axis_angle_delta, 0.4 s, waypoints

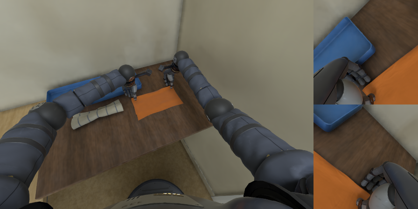R 697 -132 29, -23 -10 -97, 89 37 -25, 26, tips 15 26 124, 21 67 125, 4 67 125, -12 68 122, -28 70 109. L 622 85 28, -25 -7 -97, -94 -24 26, 27, tips 15 -26 124, 21 -67 126, 4 -68 125, -12 -68 122, -28 -70 109. Base. Head -5 53. Camera 124 -6 605, 60 -5 -80, -8 -100 0

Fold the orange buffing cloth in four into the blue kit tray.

right position: 0.5 0.2 2.8; rotation: 0.45 -0.90 0.00 2.8; gripper: 2.7; thumb: 0.0 -0.1 0.0; index: 0.0 0.0 0.0; middle: 0.0 0.0 0.0; ring: 0.0 -0.1 0.0; little: 0.0 0.0 0.0
left position: 0.6 0.2 2.8; rotation: 0.31 -0.95 -0.01 2.6; gripper: 2.8; thumb: 0.0 0.0 0.0; index: 0.0 0.0 0.0; middle: 0.0 0.1 0.0; ring: 0.0 0.0 0.0; little: -0.1 0.1 0.1
base: 0.0 0.0 0.0
head: 0.4 -0.4
